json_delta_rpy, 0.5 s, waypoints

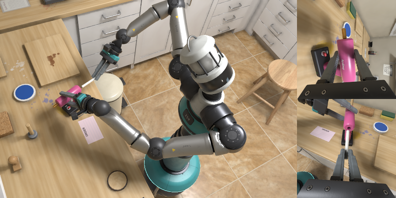R 340 -391 977, 73 27 -63, 34 -94 -1, 9. L 508 -338 976, 44 -76 -47, 16 -45 88, 41. Camera 611 357 2074, -34 -41 -84, -87 47 12

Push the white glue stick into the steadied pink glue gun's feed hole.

{"right": {"position": {"x": 14.3, "y": 1.1, "z": 1.7}, "rotation": {"roll": 0.3, "pitch": -0.3, "yaw": 0.4}, "grip": 0.01}, "left": {"position": {"x": -0.2, "y": 0.2, "z": -0.2}, "rotation": {"roll": 0.1, "pitch": 0.1, "yaw": 0.0}, "grip": 0.39}}
